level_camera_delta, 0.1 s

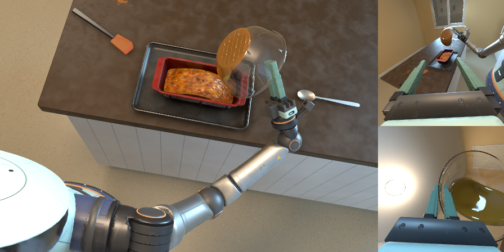R 256 799 481, -36 -67 65, -37 74 56, 11. L -420 761 426, 94 16 29, 29 3 -96, 80. Camera 1995, 6 93 36, 100 -6 0

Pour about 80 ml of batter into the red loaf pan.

R516507497504500514489 L499500499
